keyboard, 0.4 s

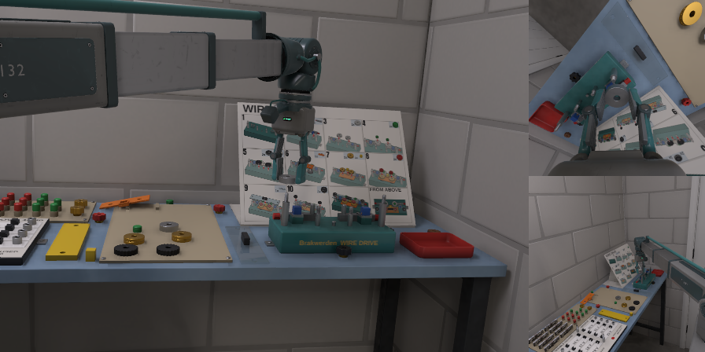R 61 192 1048, 0 100 -1, -87 0 48, 38. Base. Camera 331, 1 19 98, 100 -6 0

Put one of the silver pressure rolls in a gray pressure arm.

> d38 f33 w24 x6
